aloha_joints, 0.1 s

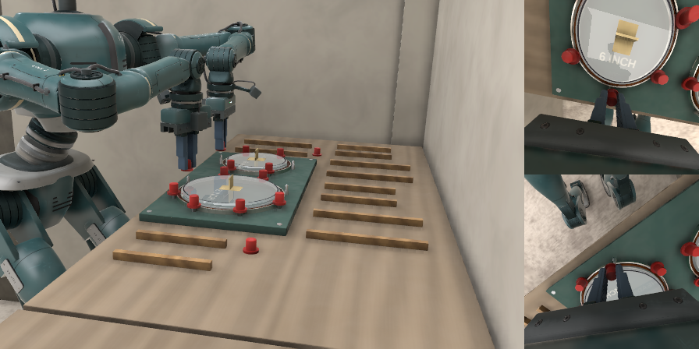R joints 83 15 -82 112 -95 98 104, 338 10 70, 1 0 -100, 13 99 0, 16. L joints 107 65 -109 140 -88 83 89, 295 223 67, 0 1 -100, 26 -97 0, 17. Torso joints 280. Base. Camera 988 -949 372, -42 86 -27, 89 45 3
[1.871, 1.140, -1.896, 2.451, -1.535, 1.447, 1.553, 0.15, 1.442, 0.255, -1.439, 1.961, -1.656, 1.708, 1.821, 0.15, 0.280, 0.000, 0.000, 0.000]

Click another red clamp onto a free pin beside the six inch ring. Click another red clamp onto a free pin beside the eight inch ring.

[1.861, 1.139, -1.901, 2.452, -1.549, 1.439, 1.556, 0.00, 1.433, 0.230, -1.449, 1.946, -1.670, 1.699, 1.831, 0.00, 0.280, 0.000, 0.000, 0.000]
